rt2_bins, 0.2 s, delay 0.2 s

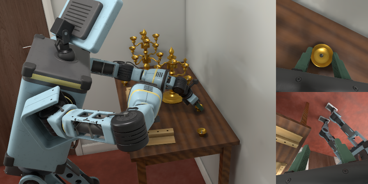R 333 -147 253, -25 20 -95, -72 -70 4, 60. L 738 282 29, 56 14 -82, 25 -97 0, 45. Base. Camera 249 -1234 1055, 9 86 -50, 99 -14 -8

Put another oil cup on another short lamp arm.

0 128 128 128 128 128 128 116 128 128 164 128 128 128 173 128 128 128
